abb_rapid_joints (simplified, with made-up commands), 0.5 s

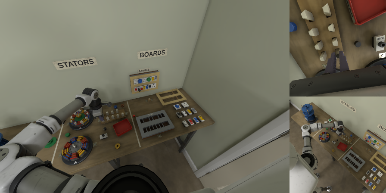R joints -63 90 98 98 92 82 54, 744 128 47, -1 1 -100, -100 -1 1, 11. Torso joints 631. Base. Camera 249 -26 648, 69 -23 -68, -32 -95 0
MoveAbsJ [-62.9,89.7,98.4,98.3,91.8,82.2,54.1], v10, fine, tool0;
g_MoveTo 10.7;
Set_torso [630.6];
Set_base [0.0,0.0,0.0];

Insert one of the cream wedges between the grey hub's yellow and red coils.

MoveAbsJ [-65.7,94.1,93.6,100.9,86.5,86.0,53.7], v150, fine, tool0;
g_MoveTo 0.2;
